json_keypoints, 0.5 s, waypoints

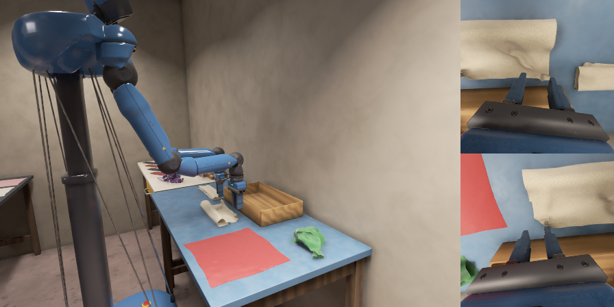R 541 -129 81, 1 0 -100, -13 99 0, 30. L 530 96 77, 0 0 -100, 18 98 0, 45. Base. Camera 83 -1223 541, 36 92 -17, 93 -37 -4
{"right": {"points": [540.0, -128.9, 200.6, 543.9, -153.7, 80.5, 537.4, -103.6, 80.6]}, "left": {"points": [530.0, 96.4, 196.7, 536.0, 128.0, 76.7, 524.1, 64.4, 76.8]}, "base": [0.0, 0.0, 0.000]}

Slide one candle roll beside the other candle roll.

{"right": {"points": [517.2, -164.7, 225.9, 525.3, -186.4, 105.5, 511.2, -137.9, 106.4]}, "left": {"points": [506.1, 65.7, 218.2, 524.7, 97.0, 98.3, 486.6, 35.7, 98.1]}, "base": [-0.1, 0.1, 0.000]}
